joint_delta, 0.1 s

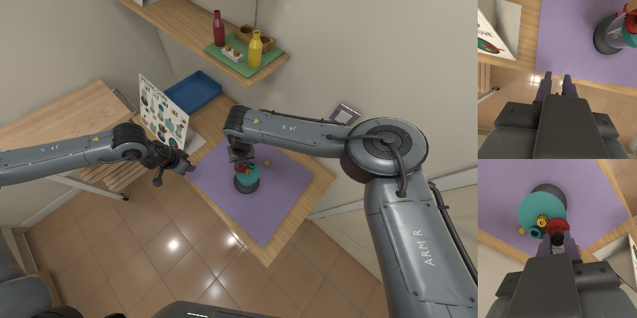R joints 97 -2 -113 76 -69 12 -31, 498 36 1063, 1 0 -100, -33 94 0, 26. L joints 95 60 -111 120 -57 -13 112, 455 247 1065, 26 -17 -95, -55 -83 0, 24. Torso joints 651. Base. Camera 221 8 1683, 43 6 -90, 13 -99 0

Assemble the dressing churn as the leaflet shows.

R496503510503492494771493 L502501501502497502502500 T498 B500500500
